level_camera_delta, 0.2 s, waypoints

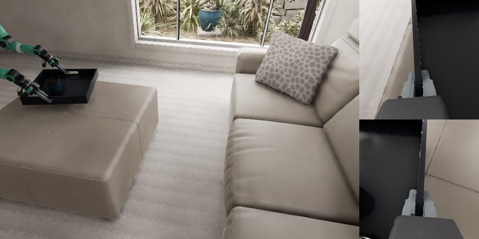R -833 854 1344, 66 75 6, 10 0 -100, 10. L -875 854 1759, 65 75 6, 10 0 -100, 10. Base. Camera 1353, 1 60 80, 100 -2 0

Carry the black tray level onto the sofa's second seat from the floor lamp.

R580450470500499497490 L580450470499500498490 B500500500
